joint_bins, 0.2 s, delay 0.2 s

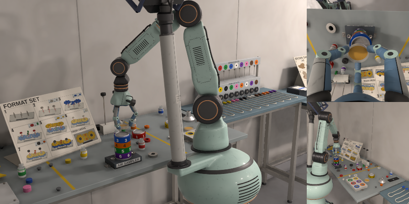R joints -46 1 126 -8 48 -10, 239 246 1024, 1 0 -100, 49 87 0, 48, tips 0 -32 146, 29 16 146, -27 16 146. Torso joints 269. Base. Camera -1051 988 1539, 79 -55 -27, -58 -81 -2

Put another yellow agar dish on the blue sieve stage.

127 128 127 128 129 129 60 128 128 128 128 128 128 128 128 128 128 128 128 128
